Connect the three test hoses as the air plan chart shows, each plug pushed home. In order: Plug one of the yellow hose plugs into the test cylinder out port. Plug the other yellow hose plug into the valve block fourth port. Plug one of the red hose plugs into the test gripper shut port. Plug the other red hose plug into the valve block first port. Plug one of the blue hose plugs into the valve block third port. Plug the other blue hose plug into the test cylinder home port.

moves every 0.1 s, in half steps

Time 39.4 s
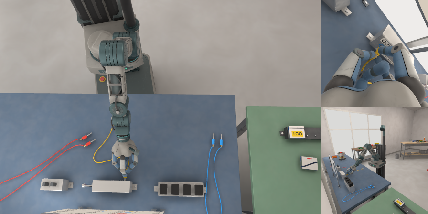C572 R447813273498562422400500502003t500492656i527500658m500514658r524500599e449718371

Rt500514490m500490494
Rt500513492m500483493
hold
R492494504t500498503m500491499
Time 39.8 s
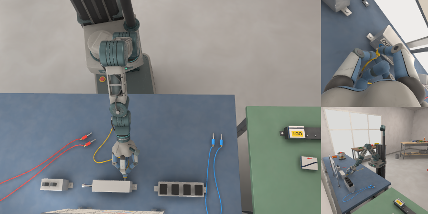C572 R447813273498562422400500502001t500493655i527500658m500513657r524500599e449718371

Rm500487497
R496494502t500500502m500484495
Rt500505499m500482492
R501498498t500510495m500483489
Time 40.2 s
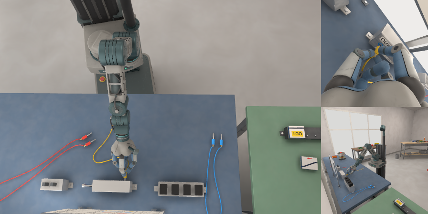C572 R446812273498562422400500503003t500487660i527500658m500509659r524500599e449717372

Rt500514491m500489493
R502498494
R501498488
R499498480t500503498m500496496
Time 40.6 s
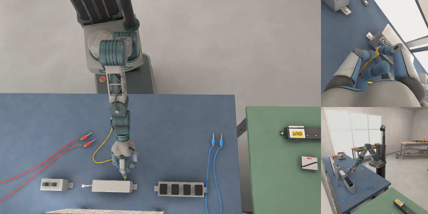C572 R447813273498563422400500503001t500490658i527500658m500510659r524500599e449718371

R499496473t500505497m500497496
R498496464t500507497m500496496
R496494459t500508496m500492493
R493494457t500509497m500487493
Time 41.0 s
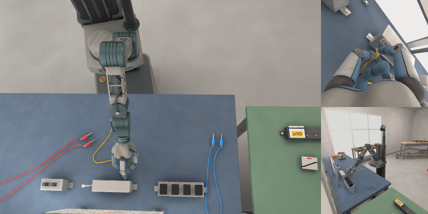C572 R447813272498564423400500503002t500492656i527500658m500512656r524500599e449719370

R492494458t500509497m500483493
hold
R492492483
R493492488
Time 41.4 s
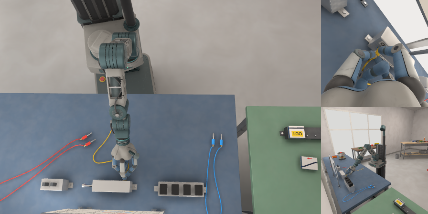C572 R447813270498563423400500502001t500491658i527500658m500511657r524500599e449719369

R495494494
R496494499
R496494499
hold
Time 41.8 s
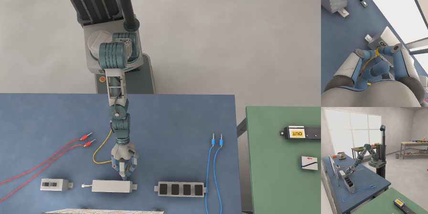C572 R447813270498562422400500502002t500490659i527500658m500511658r524500599e449719369

Rt500503496m500494496
Rt500505494m500491495
R497494498t500507493m500488493
Rt500511492m500486492
Rt500514492m500484491
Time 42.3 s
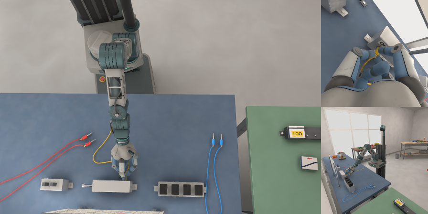C572 R446813270498563422400500503002t500488656i527500658m500509657r524500599e449719369

Rt500518492m500483490
Rt500495500m500511500
Rt500485499
Rt500484497m500511500
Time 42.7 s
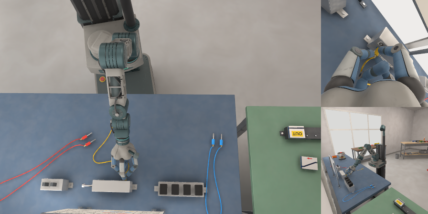C572 R447811269498561421400500503013t500483656i527500658m500516656r524500599e449718370

Rt500487498m500511500
Rt500500501m500504500
Rt500506503m500499501
hold
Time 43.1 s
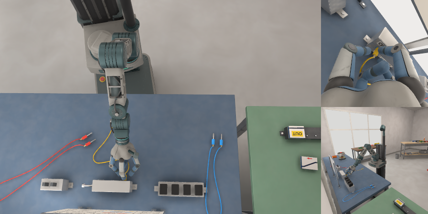C572 R446812270498562421400500503028t500476656i527500658m500523657r524500599e449718370

Rt500504501
Rm500498500
hold
hold
R500482517
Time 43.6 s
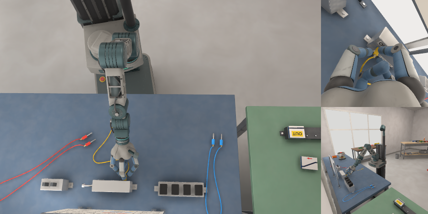C572 R446812270498562422400500503021t500480657i527500658m500520657r524500599e449718370

R500462536502496501500
R497456547502484501500
R494466544503474502500
R489482534504466501500
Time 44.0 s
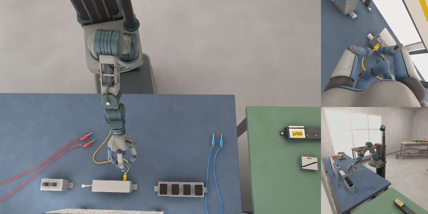C572 R446804279507563423401499490021t500480657i527500658m500520657r524500599e446712379

R489492527504462501500
R488498521504460501500
R489500519504460501500e455504489
R489498519504460501500
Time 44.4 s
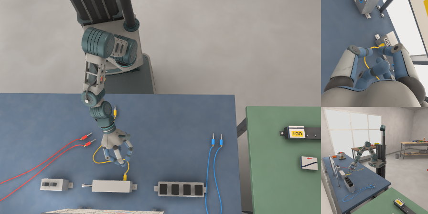C572 R444804284527566430407498462021t500480657i527500658m500520657r524500599e437711379

R489498519503460502500
R488500518503460502500
R489500519504460501500
R489500519504460501500
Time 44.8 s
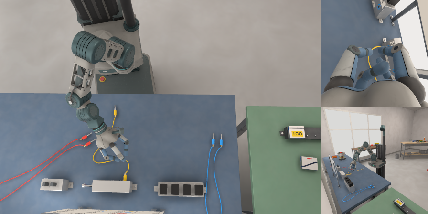C572 R443803288542568440420498441021t500480657i527500658m500520657r524500599e428712375

R489500519504462501500
R489500519504462501500
R489500519503462502500
R490500518503460502500
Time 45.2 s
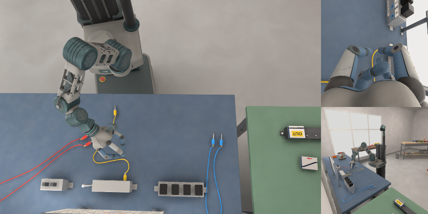C572 R441803293556570456439498421021t500480657i527500658m500520657r524500599e420714370

R492500519503460502500
R492502519503462502500
R494502520501462503500
R492500519501462503500
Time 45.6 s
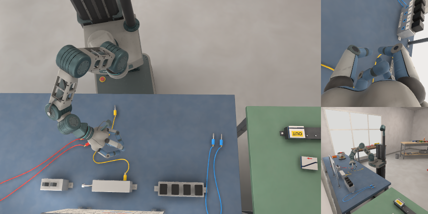C572 R440804298564572474464499407021t500480657i527500658m500520657r524500599e413717364

R493500517502462504500
R493500517502462504500
R495500518499462504500
R494500520499462504500
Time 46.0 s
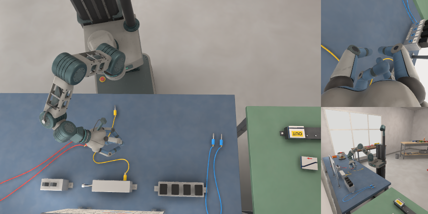C572 R438804302566574493492498400021t500480657i527500658m500520657r524500599e408720358

R494500520501462503500
R495500518501462503500
R495500518499462504500
R495500518499462504500
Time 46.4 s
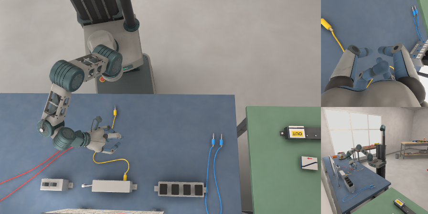C572 R437804307563577514523498403021t500480657i527500658m500520657r524500599e406723352

R495500518499462504500e487508472
R495500518499462504500e486502474
R497500519501462503500e485502475
R497500519501464503500e487504479
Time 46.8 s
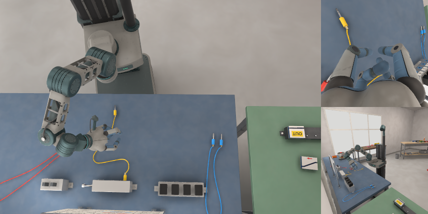C572 R436804311555578528547499412021t500480657i527500658m500520657r524500599e403724347

R495500521499464504500e491502482
R495500521498462503500e494504484
R497500522496462502500e498502484
R498500521496462502500e505504489
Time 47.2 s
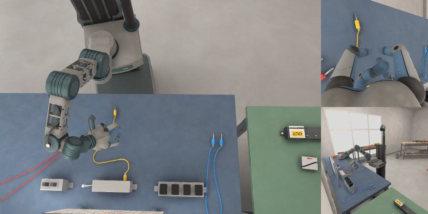C572 R434804316542580542572499430021t500480657i527500658m500520657r524500599e402724343

R498500521496462502500e514504490
R497500522496462502500
R497500522497462501500
R497500522496462502500
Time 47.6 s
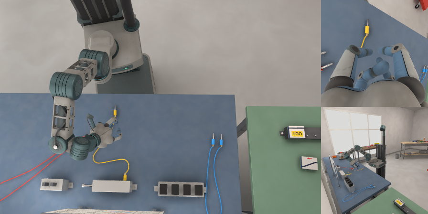C572 R433804321528582549588498453021t500480657i527500658m500520657r524500599e405724343

R498502521496462502500
R499500523498462503500
R497498522496462502500
R497498522496462502500
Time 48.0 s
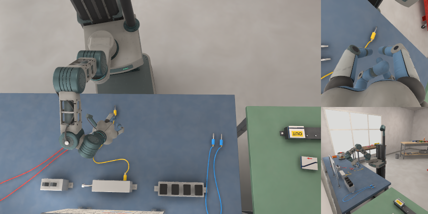C572 R433804325515583553597498476021t500480657i527500658m500520657r524500599e409720347

R496498524495462504500
R498500521495464504500
R498502521496466502500
R499514523497474501500
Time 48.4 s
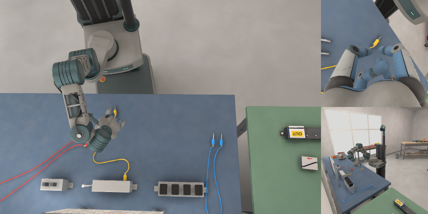C572 R431804330499585552600500503021t500480657i527500658m500520657r524500599e409717352

R497526522497484501500
R497522515
hold
hold
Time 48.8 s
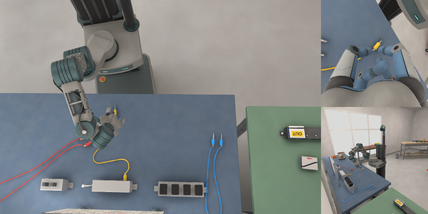C572 R431808333495586551600500510021t500480657i527500658m500520657r524500599e407718354

hold
hold
R500514517507502500500
R498528532512502501500
R498534535513502502500
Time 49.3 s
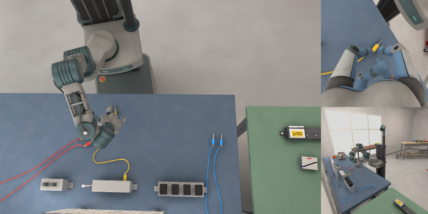C572 R431810335495584554600500509021t500480657i527500658m500520657r524500599e408719353

R498532532512504501500
R498528521507502500500
R498524511504500501500
R499520504
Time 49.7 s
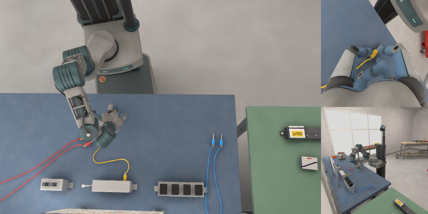C572 R430817341495580560600500508021t500480657i527500658m500520657r524500599e408721350

R502518501
R500512500
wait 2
Rm500501501
Rt500500501
hold
